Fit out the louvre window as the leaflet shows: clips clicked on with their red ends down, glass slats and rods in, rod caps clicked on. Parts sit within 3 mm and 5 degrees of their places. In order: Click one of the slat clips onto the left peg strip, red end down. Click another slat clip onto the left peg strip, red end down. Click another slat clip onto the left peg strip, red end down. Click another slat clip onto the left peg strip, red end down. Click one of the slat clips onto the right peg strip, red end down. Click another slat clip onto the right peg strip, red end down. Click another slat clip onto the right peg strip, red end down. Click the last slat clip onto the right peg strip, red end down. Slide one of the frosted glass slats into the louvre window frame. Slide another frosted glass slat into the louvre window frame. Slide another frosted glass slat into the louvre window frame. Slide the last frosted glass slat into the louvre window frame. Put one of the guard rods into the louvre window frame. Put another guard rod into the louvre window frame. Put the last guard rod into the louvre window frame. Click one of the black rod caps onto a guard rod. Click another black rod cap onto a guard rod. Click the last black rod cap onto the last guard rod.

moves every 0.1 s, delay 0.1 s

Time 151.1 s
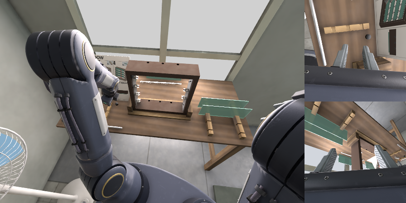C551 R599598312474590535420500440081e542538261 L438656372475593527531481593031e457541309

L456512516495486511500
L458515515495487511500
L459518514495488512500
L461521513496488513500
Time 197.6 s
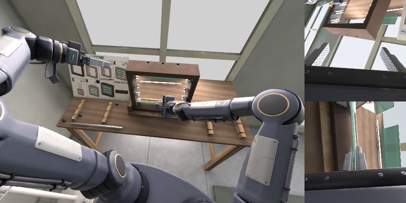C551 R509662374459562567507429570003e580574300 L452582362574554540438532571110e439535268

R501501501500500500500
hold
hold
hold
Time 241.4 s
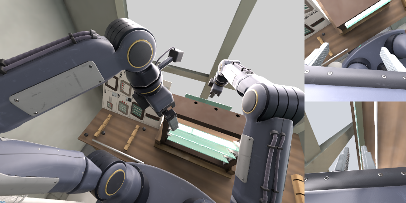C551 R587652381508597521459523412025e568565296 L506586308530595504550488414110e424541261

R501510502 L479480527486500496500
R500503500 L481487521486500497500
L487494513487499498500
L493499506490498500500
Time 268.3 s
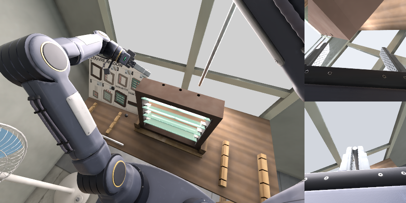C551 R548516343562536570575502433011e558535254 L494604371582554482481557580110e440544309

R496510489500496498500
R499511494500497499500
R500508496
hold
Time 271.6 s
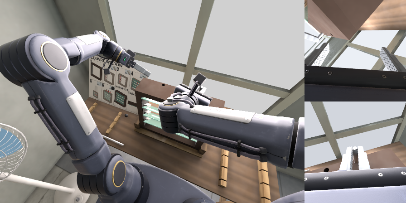C551 R546596339558534574578500438011e564536254 L494604371582554482480557580110e440544308

R501504498
hold
hold
hold
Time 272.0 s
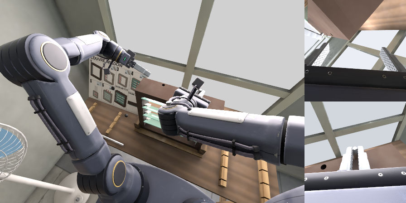C551 R546599339558534574579500438011e564536255 L494604371582554482480557580110e440544308

R500501498
R500503498501500500500
R500503498
R500502498
R501503498
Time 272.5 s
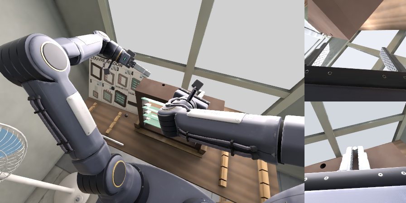C551 R546600339558534574578500438011e563536256 L494604371582554482480557580110e440544308

R501504498
hold
R500500499
hold
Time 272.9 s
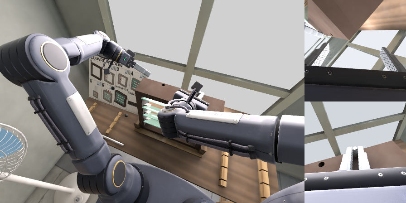C551 R546602339558534574579500438011e563536256 L494604371582554482480557580110e440544308

hold
R501499498500500500513
hold
hold
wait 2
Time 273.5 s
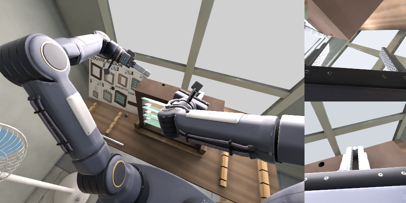C551 R546602339558534574578500438015e563536256 L494604371582554482480557580110e440544308

hold
R500499499
R498494496
R496488493
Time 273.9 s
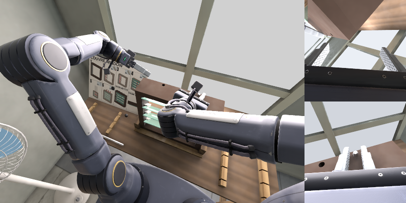C551 R546601339558534574578500438024e563536256 L494604371582554482480557580110e440544308

R495483492
R495481491
R497488494
R500495497
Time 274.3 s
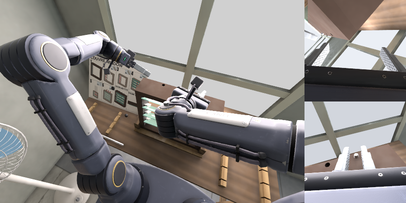C551 R544594336558534574579500438024e564535252 L494604371582554482480557580110e440544308

R501499499
hold
R500499499500500501500 L500498498500500501460
R498494499499498504500 L496494497502501503460
R497489500497496506500 L491488495505503505460
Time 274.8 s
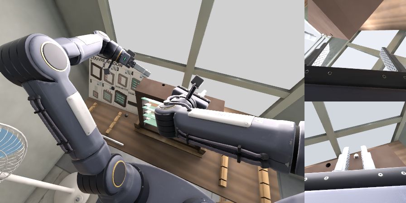C551 R544594336558535574578500438024e564535251 L494604371582555482480557580110e440544308

R497487505494494509500 L491480486507504509500
R498487512493493511500 L493474476508505512460
R500488517493492513500 L497472465508505513460
R500488520493492514540 L500476459508505513460
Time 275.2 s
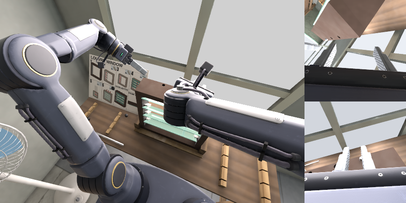C551 R542589339547547575583506444024e570535246 L490596365573566483478546586073e439540299

R502488523492492514540 L500486453509505513460
R505488525492491513540 L498498452509506512500
R508488526492491513540 L494513455510507511500
R512488526492492513540 L491526460510507510500
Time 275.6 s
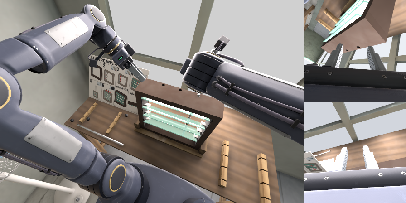C551 R543585348529562573586516452032e575536245 L489590349560579488477531592051e433537278

R517489522491492512540 L488535466509508509500
R522492516491491511540 L486539474508509508500
R525499505490491511536 L483543478507509508500
R524507493490491511500 L482544482505509508500
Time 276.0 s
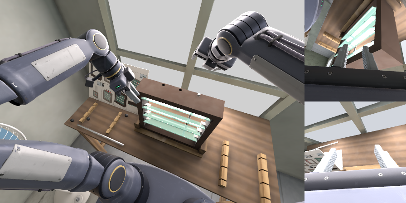C551 R551580360504576565588528461088e580538250 L484605332545589494487513598030e429539264

R520513483490490511500 L481546485505510509500
R516517477491490511500 L481546488505510509500
R512520474491491512500 L480546489504510508500
R510521473491491512500 L479547490503510508500
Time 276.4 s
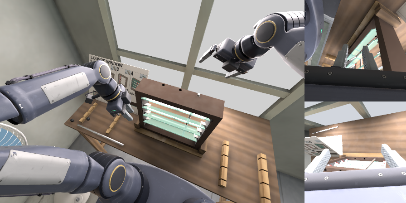C551 R560585354482584552587538469110e587541248 L476625326533594496500504600030e429539262

R507522474491491511500 L479548491503511509500
R504519478492492510500 L480547493504511509500
R501515484493493508500 L480547494504510508500
R499513489495494506500 L480548494503510509500
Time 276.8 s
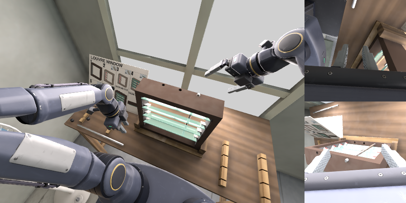C551 R563594344462584538583549474110e592542244 L467647322521598496517500599030e432537270

R498507494497497504500 L481548495503511510500
L484545497503510509500
L487538497502508507500
L492528498502506505500
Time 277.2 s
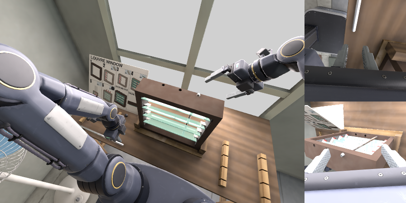C551 R563598341455584531581553476110e594543245 L459668320507600498532500595030e437539293

L496519499502505504500
L498513499501503503500
L498507499500501502500
hold
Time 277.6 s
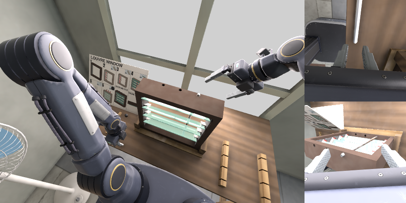C551 R562598341455584531581553476110e594543245 L457678320501600499539500592030e444543308

hold
hold
L500508500501500501500
L499517500
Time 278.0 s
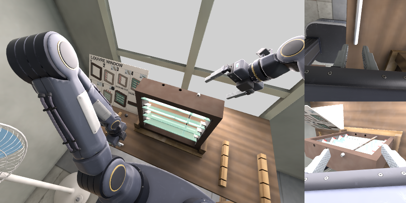C551 R563598341455584531581553476110e594543245 L456678320500600499539501592030e445543309

L500521500
L500520500
L499515499
L499510499
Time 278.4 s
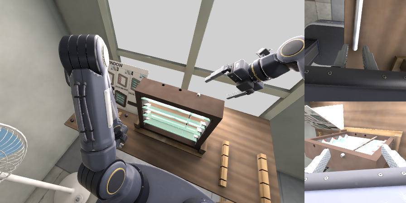C551 R563598341455584531581553476110e594543244 L456687320499600500540500592030e461550323

L500505499
hold
hold
L499500499501500500480
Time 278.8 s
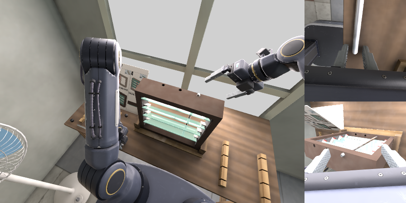C551 R562598341455584531581553476110e594543244 L456690320499600500540500592030e466554327

hold
hold
hold
hold
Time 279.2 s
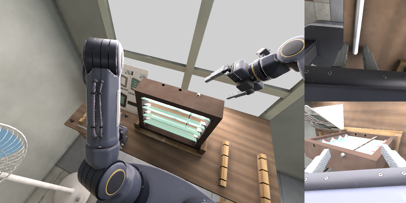C551 R562598341455584531581553476110e594543244 L456690320499600501540499592030e467554327

hold
hold
hold
L500494499499500499500
L500487499
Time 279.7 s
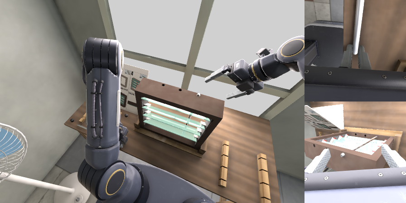C551 R562598341455584531581553476110e594543245 L456690320499600501540500592012e467554327

L500478499
L500470499
L499461500499500499500
L498457500499500498500
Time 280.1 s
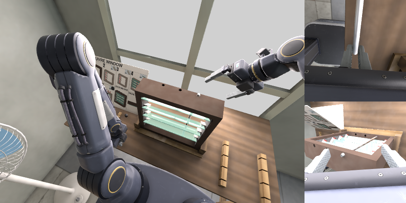C551 R562598341455584531581553476110e594543244 L456681320500600500540500592012e448545313

L499454500498500496500
L501453499497500494500
L502451499495500490500
L502450499494500486494
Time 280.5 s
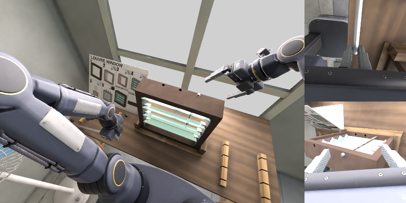C551 R563598341455584531581553476110e594543245 L456661320506600497539500592012e435537282

L502453500494501484494
L501458500493501483494
L501461500492500483500
L500463500493500483500
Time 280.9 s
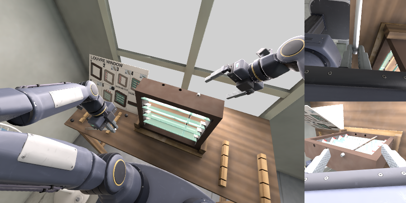C551 R563598341455584531581553476110e594544245 L456640320528595488540500592012e434537266

L500466500493500483500
L500468500493500483500
L496467501493500484500
L491465503494500487500
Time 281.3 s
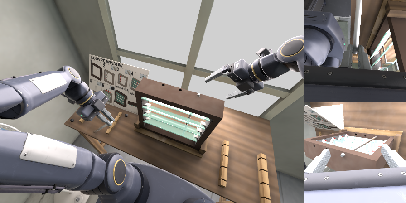C551 R563598341455584531581553476110e594543245 L457625320551583478540500592011e434537266

L486459506495500489500
L482455508496499491500
L486451509498496493500
L495449509499492495500
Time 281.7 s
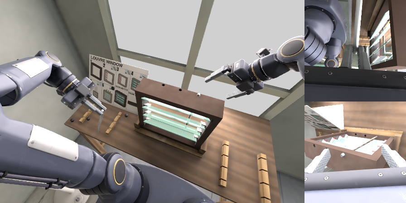C551 R563598341455584531581553476110e594543245 L451607323565570472539500592011e434536270

L505449510500488496500
L512450513501485496500
L516450516502482495500
L517452516502482495500
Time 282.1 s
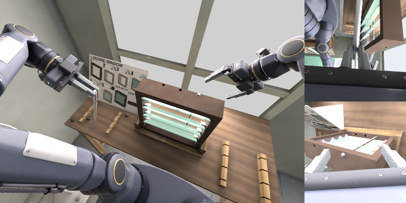C551 R563598341455584531581553476110e594543245 L452585328574566484524498597011e435537264

L518452515502482496500
L519451515502482496500
L519451514502484495500
L519451513502485495500
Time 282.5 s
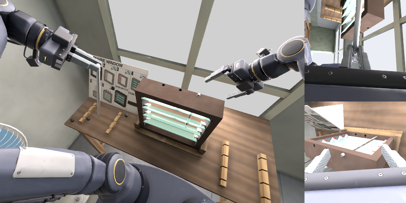C551 R563598341455584531581553476110e594543245 L460564335579561506496495600011e435538257

L520450511502486496500
L521450508502487496500
L522451507502488496500
L523454506502490495500
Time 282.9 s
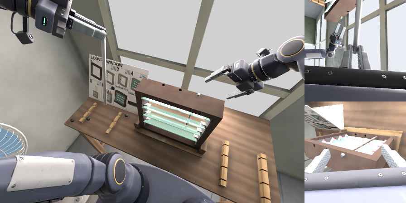C551 R563598341455584531581553476110e594543245 L469542341579556524475494597011e435538255

L526455507502490495500
L531457507503488495500
L536463508503487494500
L540469509503486494500
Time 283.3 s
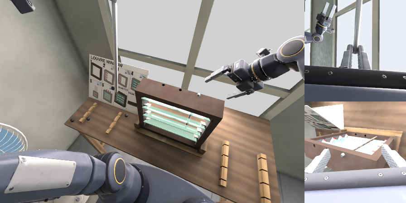C551 R563598341455584531581553476110e594543245 L481523344577550539459493591011e436537257

L543478511502484494500
L544487512502483493500
L540497511502484493500
L535506510502485494500
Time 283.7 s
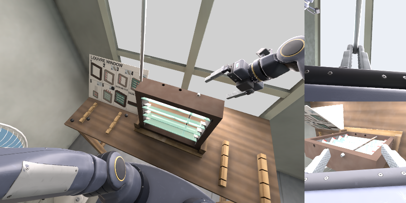C551 R563598341455584531581553476110e594543245 L499513349571542557439496579011e439536257

L524511507502487496500e522499482
L514514504501490497500e524501480
L507516502501493498500e522502480
L502515501500495499500e518502483
